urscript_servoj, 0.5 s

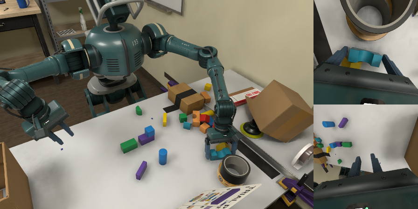R joints 108 66 -89 85 115 -104 15, 448 -362 238, -5 31 -95, 16 -94 -31, 29. L joints 91 21 -109 54 99 -61 10, 656 168 25, 24 -9 -97, -38 -92 -1, 102. Torso joints 260. Base. Camera 999 -353 744, -67 41 -63, 52 85 0
servoj([1.8900, 1.1588, -1.5553, 1.4909, 2.0005, -1.8171, 0.2675]) # right
rq_move(187) # right
servoj([1.5904, 0.3676, -1.8950, 0.9453, 1.7197, -1.0679, 0.1786]) # left
rq_move(18) # left
set_torso([0.260])
set_base([0.000, 0.000, 0.0000])

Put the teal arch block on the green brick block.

rq_move(138) # right
servoj([1.5899, 0.3670, -1.8935, 0.9427, 1.7183, -1.0683, 0.1776]) # left
rq_move(122) # left
